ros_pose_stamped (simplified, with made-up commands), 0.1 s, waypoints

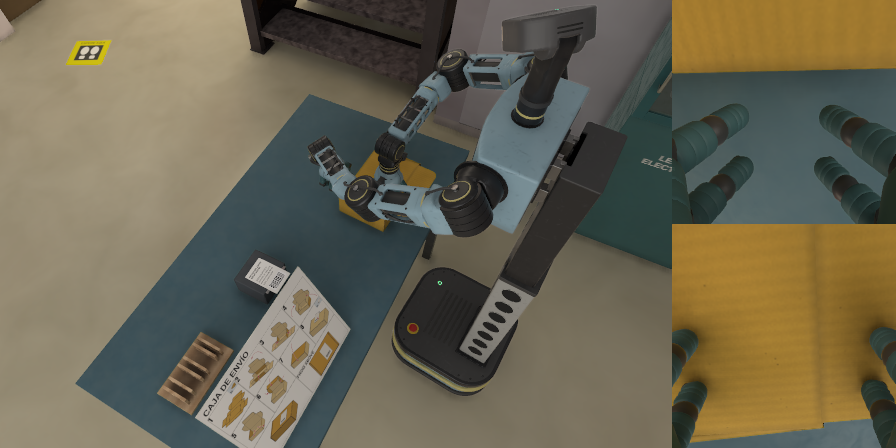R 359 11 885, -4 0 -100, -100 6 4, 100, tips 18 -58 131, 19 58 131, -19 59 131, -19 -59 131. L 551 17 848, -2 -31 -95, 6 95 -31, 40, tips 18 28 131, 19 -28 131, -19 -28 131, -19 28 131. Base. Camera -34 831 2121, 32 -43 -84, -83 -55 -4
right_pose: {position: {x: 0.3594, y: 0.0109, z: 0.8850}, orientation: {x: 0.684, y: -0.729, z: -0.017, w: 0.015}}
right_gripper: {position: 0.1004}
right_thumb: {thumb_x: 0.0184, thumb_y: -0.0582, thumb_z: 0.1313}
right_index: {index_x: 0.0186, index_y: 0.0583, index_z: 0.1312}
right_middle: {middle_x: -0.0186, middle_y: 0.0587, middle_z: 0.1313}
right_ring: {ring_x: -0.0186, ring_y: -0.0588, ring_z: 0.1309}
left_pose: {position: {x: 0.5507, y: 0.0174, z: 0.8479}, orientation: {x: -0.033, y: -0.987, z: 0.158, w: 0.006}}
left_gripper: {position: 0.0403}
left_thumb: {thumb_x: 0.0185, thumb_y: 0.0282, thumb_z: 0.1308}
left_index: {index_x: 0.0186, index_y: -0.0284, index_z: 0.1312}
left_middle: {middle_x: -0.0186, middle_y: -0.0276, middle_z: 0.1309}
left_ring: {ring_x: -0.0186, ring_y: 0.0278, ring_z: 0.1308}
base: {forward: 0.0000, left: 0.0000, turn_left: 0.000}

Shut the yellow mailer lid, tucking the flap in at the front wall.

right_pose: {position: {x: 0.3575, y: 0.0080, z: 0.8845}, orientation: {x: 0.700, y: -0.714, z: -0.013, w: 0.015}}
right_gripper: {position: 0.1117}
right_thumb: {thumb_x: 0.0184, thumb_y: -0.0672, thumb_z: 0.1303}
right_index: {index_x: 0.0186, index_y: 0.0663, index_z: 0.1312}
right_middle: {middle_x: -0.0186, middle_y: 0.0657, middle_z: 0.1313}
right_ring: {ring_x: -0.0186, ring_y: -0.0658, ring_z: 0.1309}
left_pose: {position: {x: 0.5464, y: 0.0225, z: 0.8478}, orientation: {x: -0.016, y: -0.987, z: 0.158, w: 0.004}}
left_gripper: {position: 0.0397}
left_index: {index_x: 0.0186, index_y: -0.0279, index_z: 0.1307}
left_middle: {middle_x: -0.0186, middle_y: -0.0277, middle_z: 0.1306}
left_ring: {ring_x: -0.0186, ring_y: 0.0279, ring_z: 0.1308}
base: {forward: 0.0002, left: 0.0000, turn_left: 0.000}
